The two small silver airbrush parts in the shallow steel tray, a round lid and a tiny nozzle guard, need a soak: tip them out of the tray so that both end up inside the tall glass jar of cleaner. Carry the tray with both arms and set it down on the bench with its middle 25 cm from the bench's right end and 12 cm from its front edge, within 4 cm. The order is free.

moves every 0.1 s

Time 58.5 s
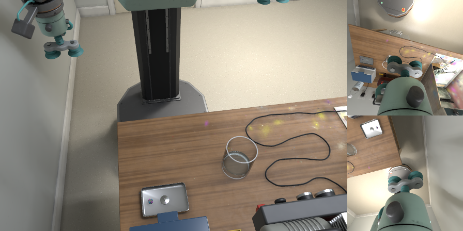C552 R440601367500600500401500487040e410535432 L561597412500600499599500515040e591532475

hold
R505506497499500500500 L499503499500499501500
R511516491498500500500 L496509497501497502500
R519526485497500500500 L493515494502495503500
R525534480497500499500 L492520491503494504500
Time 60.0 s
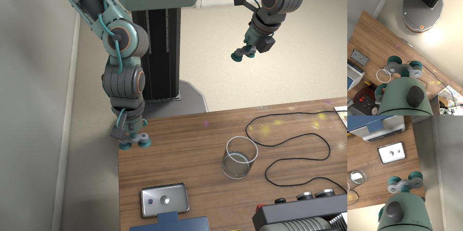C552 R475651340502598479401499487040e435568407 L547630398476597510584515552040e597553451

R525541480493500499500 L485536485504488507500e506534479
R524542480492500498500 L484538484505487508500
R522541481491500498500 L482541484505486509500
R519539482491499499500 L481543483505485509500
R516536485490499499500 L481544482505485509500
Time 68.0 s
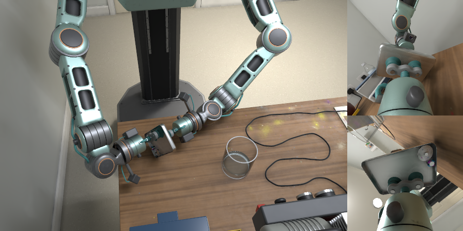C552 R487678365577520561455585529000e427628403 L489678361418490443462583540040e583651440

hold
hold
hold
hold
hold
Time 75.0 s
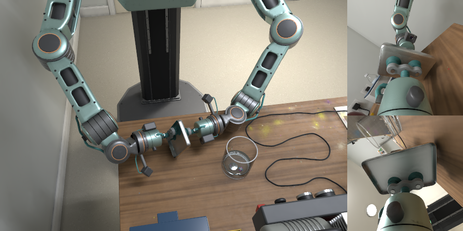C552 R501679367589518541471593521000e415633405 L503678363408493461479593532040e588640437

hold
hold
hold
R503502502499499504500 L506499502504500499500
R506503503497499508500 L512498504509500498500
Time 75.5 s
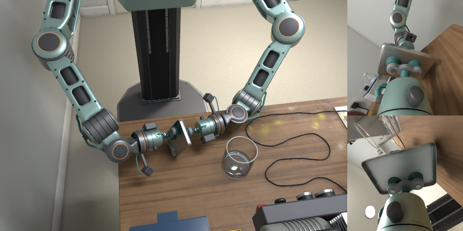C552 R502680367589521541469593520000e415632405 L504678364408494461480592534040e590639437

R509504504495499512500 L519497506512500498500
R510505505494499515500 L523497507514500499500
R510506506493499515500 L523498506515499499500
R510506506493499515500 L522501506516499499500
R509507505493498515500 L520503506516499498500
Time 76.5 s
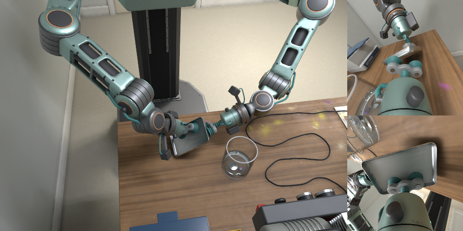C552 R511686373558576531422562495000e426613400 L525681371410527466488559580040e606623443

R507510504493499515500e524491501 L512510504516502495500
R506511504492498515500 L511511504517502495500
R506511505492498515500 L512510504516502495500
R505512505492498516500 L513508504516502495500
R505512504492498515500 L510510503516502495500
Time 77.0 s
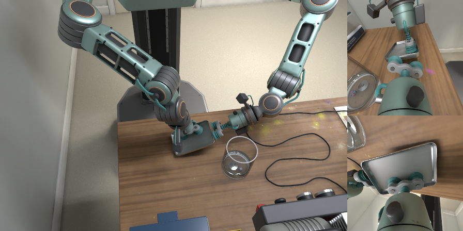C552 R514692375532593518408535485000e440608401 L532687373412543480495532595040e607618442

R504512503492498514500 L506511502515502495500
R503512502492498514500 L502512501515501495500
R502512502492498514500 L501511500515501495500
R502510502493499512500 L500510500513502496500
R501508502494499510500 L499508500510501496500
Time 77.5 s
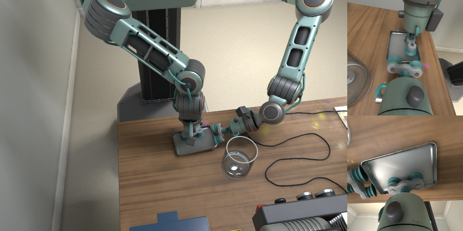C552 R515697376509599505403510480000e457606405 L533692373415553494498508600040e601616437

R500507501496499508500 L497507500507501497500
R500506500497499506500 L497505499505501498500
L498503500503500499500
R500502500499500500530
L501500500
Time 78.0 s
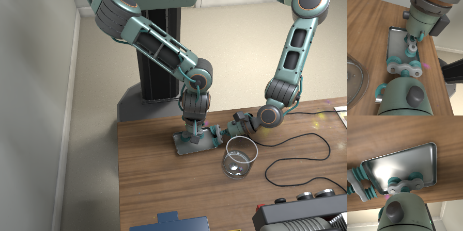C552 R515699376500600500402500479000e463607408 L532694374417556499499500600040e598617434

L502499500
hold
hold
hold
hold
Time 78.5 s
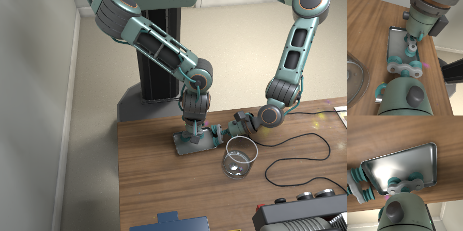C552 R515699376500600500402500479040e463607408 L532694374417556499499500600040e598616434

hold
R500492499 L506493499
R500481498 L513485499
R500470500 L520477500
R500463504 L525472501
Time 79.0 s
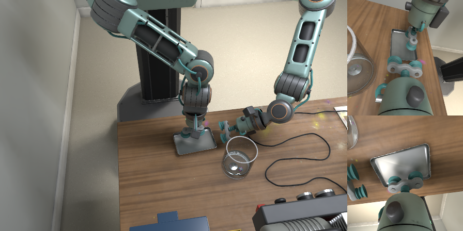C552 R515690376500600500402500479040e462601407 L539687373417556499499500600040e601612436

R499461512e489474497 L526471501
R497466517e486478496 L523475501
R498480512 L513485500
hold
hold
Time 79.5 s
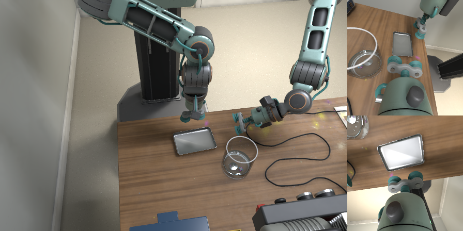C552 R514678381500600499402500479040e456591406 L547678374417556499499500600040e607605440

hold
hold
hold
hold
R499500500
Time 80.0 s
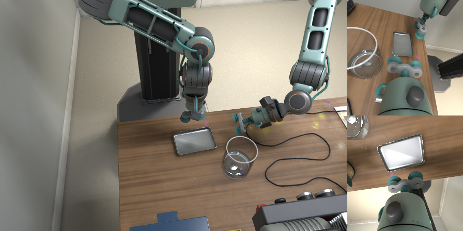C552 R514678381500600500402500479040e456592406 L547678374417556499499500600040e607605440

hold
hold
hold
hold
hold
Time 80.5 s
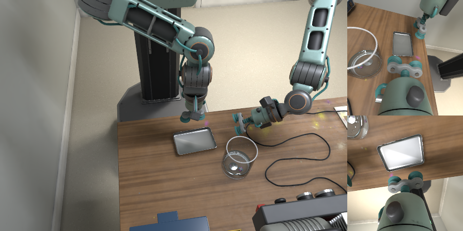C552 R514678381500600500402500479040e456592406 L547678374417556499499500600040e607605440

hold
hold
hold
hold
hold
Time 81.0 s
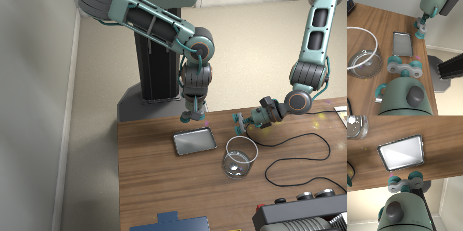C552 R514678381500600500402500479040e456592406 L547678374417556499499500600040e607605440

done
